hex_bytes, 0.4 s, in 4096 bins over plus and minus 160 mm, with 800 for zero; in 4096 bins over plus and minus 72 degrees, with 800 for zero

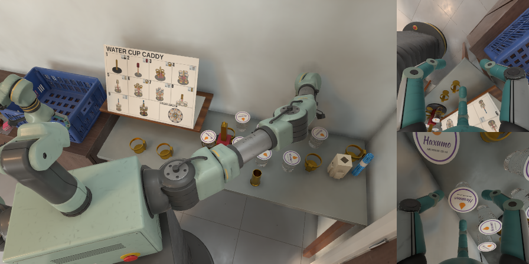R 346 961 703, 0 100 0, -95 0 -33, 81, tips 0 -48 147, 42 24 147, -42 24 146. L -620 819 605, 0 100 0, -82 0 57, 73, tips 0 45 147, 38 -22 146, -39 -22 147. Base. Camera 1859, -6 82 57, 100 7 0

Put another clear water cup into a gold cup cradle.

7FE7FE931800800800A2D8008B17EB7417987DE8BD7887DF8008008008008008007B6800800800800800800800800800800800800
